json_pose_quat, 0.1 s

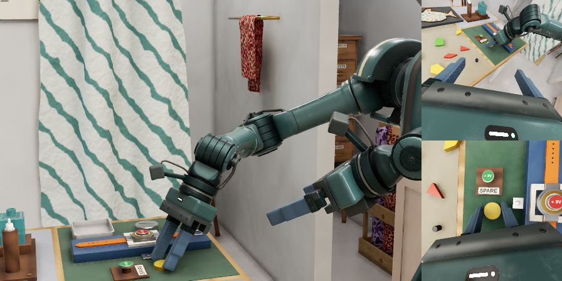R 580 -86 17, 50 13 -86, 26 -97 0, 40. L 413 112 161, 55 -69 -48, -75 -65 8, 110. Base. Camera 770 961 433, -25 -95 -19, -97 26 -1
{"right": {"position": [0.580, -0.086, 0.017], "rotation": [0.035, -0.955, -0.126, -0.266], "gripper": 0.040}, "left": {"position": [0.413, 0.112, 0.161], "rotation": [0.243, 0.790, -0.338, 0.451], "gripper": 0.110}, "base": [0.000, 0.000, 0.000]}

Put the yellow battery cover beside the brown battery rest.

{"right": {"position": [0.580, -0.087, 0.016], "rotation": [0.035, -0.955, -0.125, -0.266], "gripper": 0.048}}
